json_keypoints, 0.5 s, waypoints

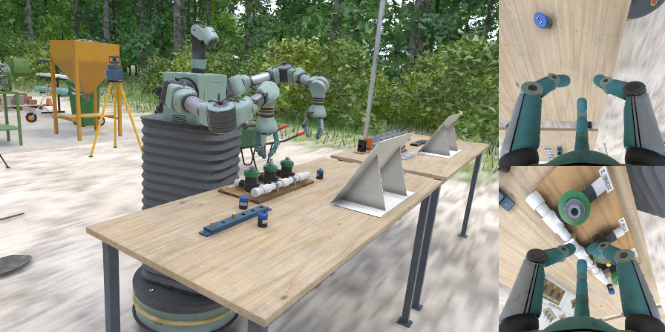R 412 -131 160, 1 6 -100, -19 98 5, 23, tips 0 -20 146, 17 10 146, -17 10 147. L 499 333 183, 0 0 -100, -96 -28 0, 42, tips 0 29 147, 25 -15 146, -25 -15 147. Base. Camera 922 -1572 484, -36 90 -24, 92 38 6
{"right": {"points": [411.0, -138.0, 279.9, 416.4, -152.2, 159.0, 408.4, -109.9, 161.3], "thumb": [0.0, -19.8, 146.4], "index": [17.0, 9.6, 146.3], "middle": [-16.6, 9.8, 146.7]}, "left": {"points": [499.4, 333.3, 303.0, 469.2, 324.2, 183.2, 528.9, 341.7, 182.9], "thumb": [0.0, 29.1, 146.7], "index": [24.8, -14.6, 146.4], "middle": [-25.5, -14.5, 146.6]}, "base": [0.0, 0.0, 0.000]}

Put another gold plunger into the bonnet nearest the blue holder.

{"right": {"points": [414.3, -342.0, 251.5, 418.8, -359.2, 131.0, 410.9, -317.2, 132.2], "thumb": [0.0, -19.6, 146.5], "index": [16.6, 9.6, 146.2], "middle": [-16.7, 9.9, 146.7]}, "left": {"points": [499.2, 332.5, 303.4, 469.0, 323.5, 183.5, 528.8, 341.1, 183.3], "index": [25.1, -14.7, 146.5], "middle": [-25.6, -14.5, 146.6]}, "base": [-0.1, 0.1, 0.000]}
